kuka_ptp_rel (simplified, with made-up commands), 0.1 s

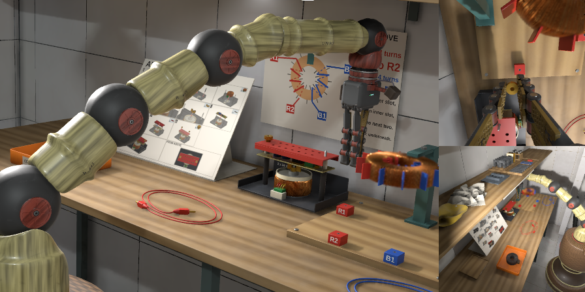R joints 16 51 2 37 0 90 -104, 798 -218 151, -1 1 -100, -100 3 1, 19. Torso joints 28. Base. Camera -681 -994 585, 76 60 -25, 63 -77 6

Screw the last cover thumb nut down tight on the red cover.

PTP_REL {A1 -1.34, A2 0.31, A3 -0.47, A4 -0.76, A5 0.04, A6 0.84, A7 -10.22}
GRIP(9.7)
